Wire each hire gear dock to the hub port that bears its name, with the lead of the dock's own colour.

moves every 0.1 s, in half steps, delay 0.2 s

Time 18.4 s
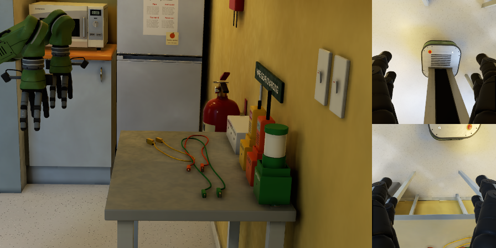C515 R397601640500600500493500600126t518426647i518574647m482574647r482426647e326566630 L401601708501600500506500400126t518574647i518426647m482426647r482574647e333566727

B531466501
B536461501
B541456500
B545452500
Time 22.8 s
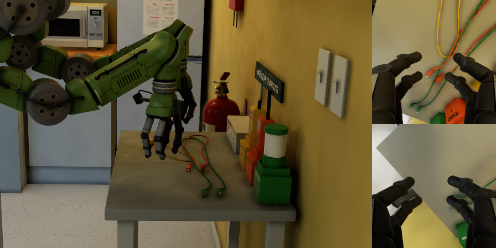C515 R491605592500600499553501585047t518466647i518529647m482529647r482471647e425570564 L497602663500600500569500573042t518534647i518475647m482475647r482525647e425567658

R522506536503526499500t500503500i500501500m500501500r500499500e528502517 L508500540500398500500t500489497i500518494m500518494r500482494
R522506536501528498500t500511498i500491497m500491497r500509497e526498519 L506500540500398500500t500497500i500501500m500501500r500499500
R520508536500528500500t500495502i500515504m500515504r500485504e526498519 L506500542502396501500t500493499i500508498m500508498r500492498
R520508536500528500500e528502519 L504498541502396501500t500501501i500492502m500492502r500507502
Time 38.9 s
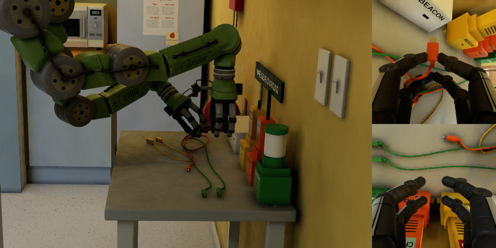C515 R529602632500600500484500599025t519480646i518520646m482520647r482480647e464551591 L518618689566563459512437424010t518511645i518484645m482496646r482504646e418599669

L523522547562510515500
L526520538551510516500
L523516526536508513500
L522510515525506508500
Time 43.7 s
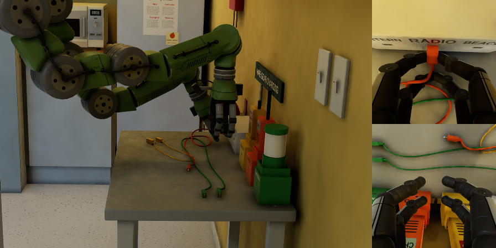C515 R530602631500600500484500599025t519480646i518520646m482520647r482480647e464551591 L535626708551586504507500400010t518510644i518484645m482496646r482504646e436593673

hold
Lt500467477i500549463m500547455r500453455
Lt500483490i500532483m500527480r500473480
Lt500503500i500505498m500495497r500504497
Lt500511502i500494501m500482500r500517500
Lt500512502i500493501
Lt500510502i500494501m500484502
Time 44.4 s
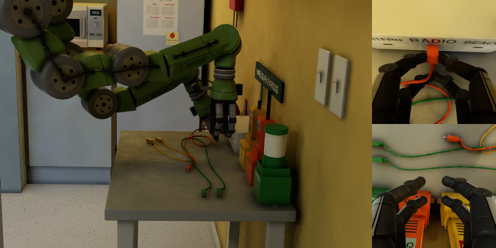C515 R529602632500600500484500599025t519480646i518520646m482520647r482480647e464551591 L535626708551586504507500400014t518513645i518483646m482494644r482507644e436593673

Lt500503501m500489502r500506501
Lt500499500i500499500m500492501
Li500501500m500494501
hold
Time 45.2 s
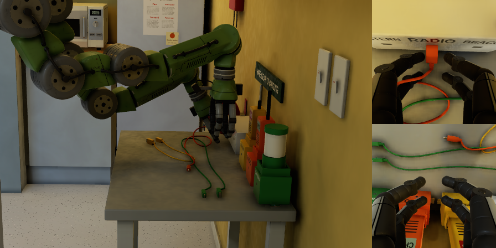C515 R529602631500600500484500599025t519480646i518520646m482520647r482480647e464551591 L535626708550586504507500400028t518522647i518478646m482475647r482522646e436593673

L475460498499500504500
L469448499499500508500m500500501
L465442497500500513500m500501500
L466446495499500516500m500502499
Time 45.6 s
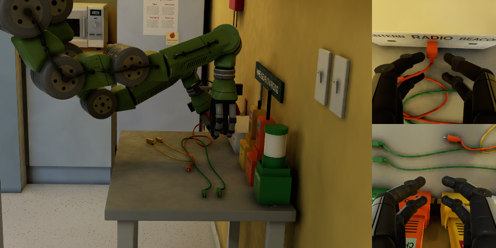C515 R530602631500600500484500599025t519480646i518520646m482520647r482480647e464551591 L531621708549587503507500400028t518522647i518478646m482476647r482522646e435592673

L470454495499500516500
L478466495498500512500
L488480498499500508500m500501500
hold
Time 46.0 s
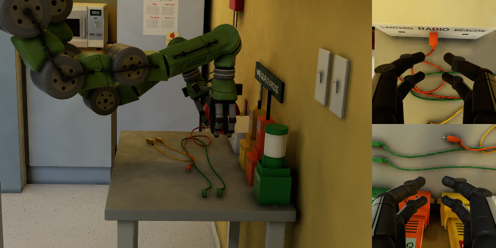C515 R529602632500600500484500599025t519480646i518520646m482520647r482480647e464551591 L525611707541591503507500400028t518522647i518478646m482477647r482522646e438590674

L497496497
hold
L497498497
Lt500502501i500497501m500497501r500503501
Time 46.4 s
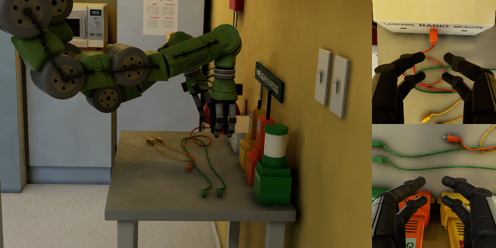C515 R530602631500600500484500599025t519480646i518520646m482520647r482480647e464551591 L523609707538593503507500400028t518522647i518478646m482478647r482522646e439588675

Lt500515504i500485504m500485504r500515504
Lt500531504i500467504m500467504r500533504
Lt500540501i500456500m500456500r500544500
Lt500534497i500463496m500463496r500537496
Lt500522495m500478495
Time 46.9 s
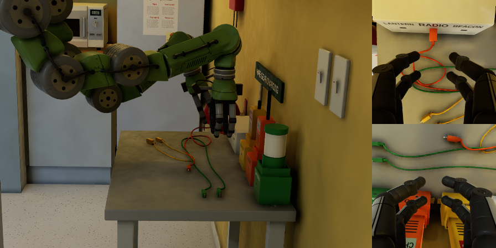C515 R529602631500600500484500599025t519480646i518520646m482520647r482480647e464551591 L523609707538593503507500400073t518545651i518456651m482456652r482544651e439588675

Lt500511497
hold
Lt500501500
Lr500501500
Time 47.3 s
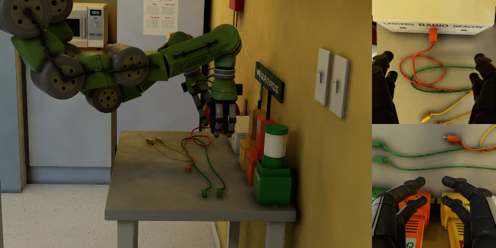C515 R529602631500600500484500599025t519480646i518520646m482520647r482480647e464551591 L523609707538593503507500400126t518574647i518427647m482427647r482573647e439588675

R499498496499498497500t500498500i500502500m500502500r500498500 L497498495502506501500t500491500i500505500m500505500r500494500
R500498494496494492500 L497498491506514502500t500488500i500511500m500511500r500488500
R499498491494490486500 L495498482512530502500t500489500i500511500m500511500r500489500
R499498489488484477500 L493498470518546504500t500492499i500511499m500510499r500489499
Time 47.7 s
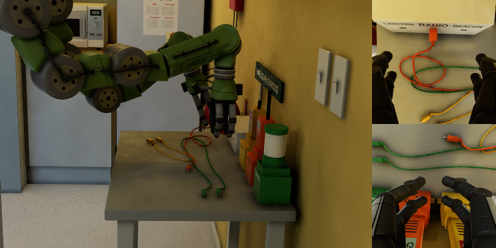C515 R530602631501600499483501599025t519479646i518520646m482520647r482480647e464551591 L523609707538593503506501400126t518572647i518428647m482428647r482572647e439588675

R500500485484476470500e459524497 L489498461523562507500t500494500i500511500m500510500r500489500
R502500482482470463500e449534490 L489498455527576508500t500495500i500511500m500511500r500489500
R502502480482468459500 L488500450529584509500t500495500i500512500m500511500r500488500
R500502479482468457500 L487502450529586509500t500494499i500511497m500511499r500488496
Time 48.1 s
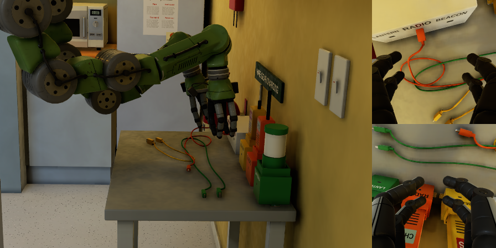C515 R531602629519598492471513595028t519478646i518522646m482522647r482478647e455556590 L522609701535594502469514406097t518558647i518445647m482444647r482555647e439589672

R500500479482470457500 L488502450529586509500t500493500i500512493m500511494r500488492
R498504479484470457500 L488504450527588508500t500492500i500513487m500512489r500487486
R498504479487470456500 L488504450527588508500t500491498i500511487m500513486r500490488
R497504476489470455500 L488504450525588508500t500491493i500503493m500504493r500497493
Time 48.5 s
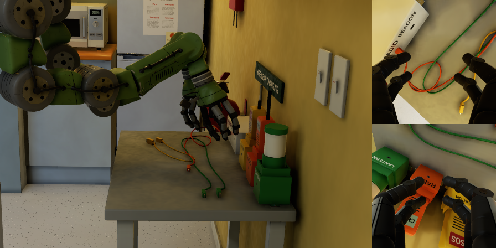C515 R532602625550586489458536583028t519478646i518522646m482522647r482478647e441568583 L520610691530595502420526446073t518550647i518460642m482459644r482539641e438591668

R496504478489470457500 L488504450522588509500t500491490i500503496m500503494r500498497
R495506477487472462500 L487504450522588509500t500490487m500502497
R495506477484472464500 L488506450522588509500t500489495i500505498m500505498r500495498
R495506477484472464500 L488506450520588509500t500486499i500518492m500519492r500481492
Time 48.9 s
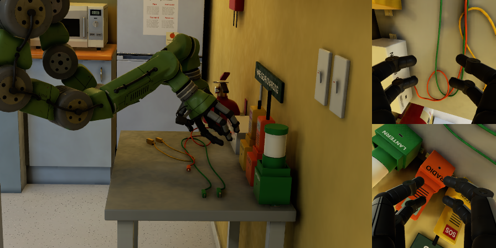C515 R533602621573568495455553572028t519478646i518522646m482522647r482478647e430577575 L518611682526597502403526501055t518539640i518468632m482467633r482532632e438591665

R493506477486474464500 L488506450518588510500t500503502i500499500m500500499r500501500
R493506477489474463500 L488508450516590509500t500503496m500496501r500505502e497496484
R491506476488474465500 L488508450516590509500t500504496
R491508476488476465500 L488508452515590507500t500499496i500496501
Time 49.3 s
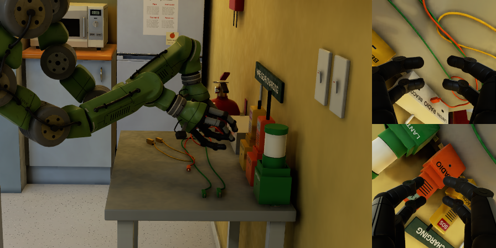C515 R532603617589545506459573555028t519478646i518522646m482522647r482478647e416585563 L515613670519598501428513568037t518529635i518476629m482476628r482523628e438591661

R489508476487476467500 L488510452514590509500m500498500
R488506477487478469500 L488510452512590508500t500500499
R486506477486478470500 L488510450510592507500
R486506477484478470500 L488510452510592507500
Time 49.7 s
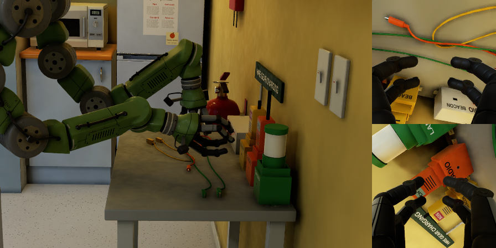C515 R531603613595527518468584543028t519478646i518522646m482522647r482478647e409588557 L513615662515599501475503597045t518530631i518470631m482470631r482530631e437591658

R484506476483480474500 L488510452510590507500
R484504478483480476500 L486512452508590507500
R484504478482480478500 L488512452506592508500
R482506478481480479500 L488514452504592508500
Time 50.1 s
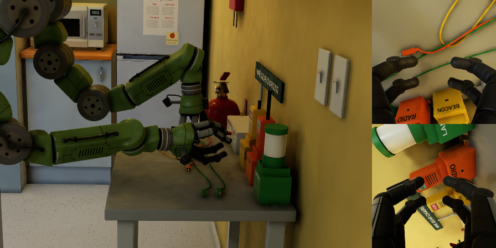C515 R528605608594509532482594528028t519478646i518522646m482522647r482478647e400590553 L511617650509600501547495588045t518530630i518470631m482469630r482530631e436589654

R482504478481480479500 L488514452504590508500
R480504477483480482500 L487516454502586507500
R479502479481482486500 L490516459500578506500
R480502483482484490500 L491516468501562504500
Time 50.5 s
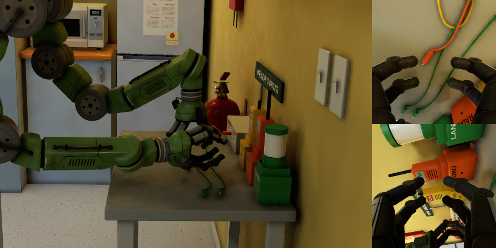C515 R525606604589500545493599513028t519478646i518522646m482522647r482478647e396589554 L509621640504600500591497542045t518531630i518470631m482469630r482530631e437589651

R483502486485488493500 L494516479501544503500
R488502492491490495500 L495512488499524502500
R491502495495494496500 L497508495500510500500
hold
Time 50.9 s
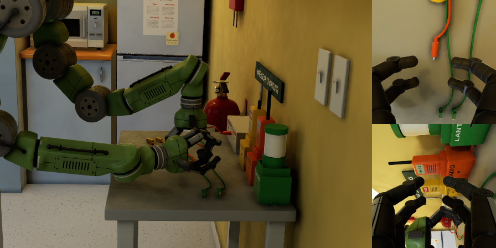C515 R521606600584500554499600501028t519478646i518522646m482522647r482478647e394587556 L507624634500600500600500502045t518531630i518470631m482469630r482530631e437590649

hold
L497498501498500499500
hold
hold
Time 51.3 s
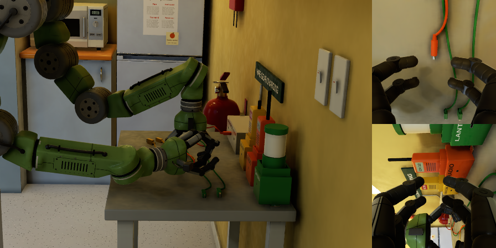C515 R520607600583500555500600500028t519478646i518522646m482522647r482478647e394587556 L508625634500600501600500500045t518531630i518470631m482469630r482530631e437590649

hold
hold
R499498502 L497500501
Le491464501
Le491464501
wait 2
L500504500t500494500i500505500m500505500r500495500
L500514500
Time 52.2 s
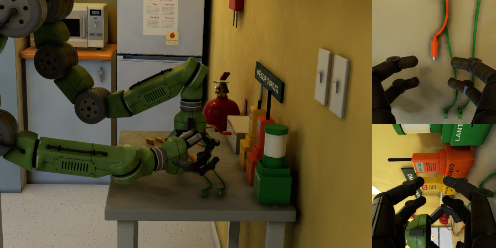C515 R521607600583500555500600500028t519478646i518522646m482522647r482478647e394587556 L507625634500600500600500500045t518531630i518470631m482469630r482530631e437591649

L498526499i500505500m500505500r500495500
L499534497t500497500i500505500m500505500r500495500
L499536497500502500500i500505500m500505500r500495500
L498534499t500498500i500505500m500505500r500495500
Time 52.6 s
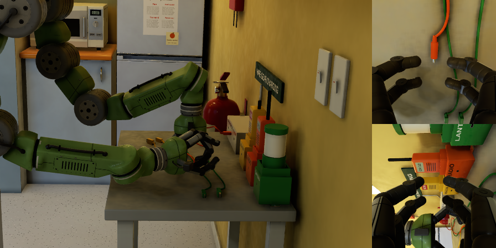C515 R521607600583500555500600500028t519478646i518522646m482522647r482478647e394587556 L508629634500600500600500500034t518525630i518475631m482474630r482525631e437592649

L498526499t500498500i500505500m500505500r500495500
L498516499t500497500i500505500m500505500r500495500
L498506499t500497500i500505500m500505500r500495500
L496504501500498500500t500496501i500505500m500505500r500495500
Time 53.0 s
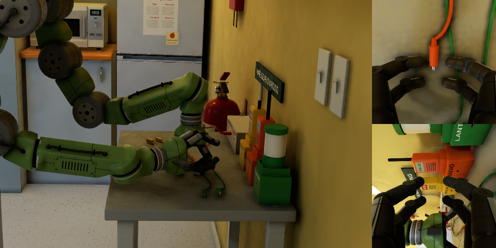C515 R521607600583500555500600500028t519478646i518522646m482522647r482478647e394587556 L508636633500600500600500499024t518522630i518481631m482481630r482518631e435594650

L496504501t500496500i500505500m500505500r500495500
Lt500495500i500505500m500505500r500495500
L496504501499498502500t500501500i500505500m500505500r500495500
Li500505500m500505500r500495500
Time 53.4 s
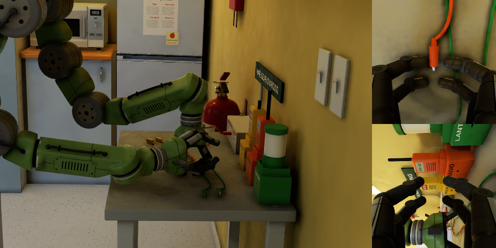C515 R521607600583500555500600500028t519478646i518522646m482522647r482478647e394587556 L508636633501600500600499500017t518519630i518486630m482486630r482513631e435594650

Li500505500m500505500r500495500
Li500505500m500505500r500495500
R499500502 Li500505500m500505500r500495500
Li500505500m500505500r500495500
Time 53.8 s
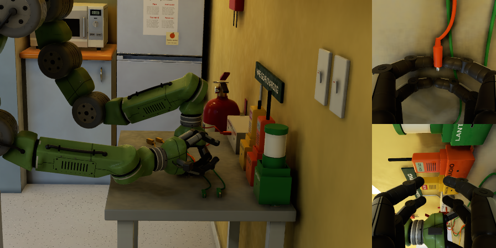C515 R520606600583500555500600500028t519478646i518522646m482522647r482478647e394587556 L508636633500600500600500501011t518520630i518492630m482492630r482508630e435594650

Li500499500m500505500r500495500
Lm500505500r500495500
Lm500506499r500494499
Lt500495500i500501500m500502499r500498499
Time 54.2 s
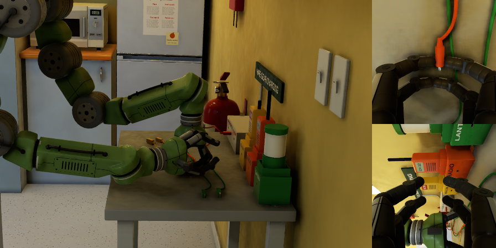C515 R521607600583500555500600500028t519478646i518522646m482522647r482478647e395587556 L508636633500600500600500501011t518520630i518494631m482494632r482506632e435594650

Lt500489497i500510495m500511493r500489493
Lt500484493i500519488m500519486r500481486
Lt500482489i500524482m500525480r500476480
Lm500525481r500476481
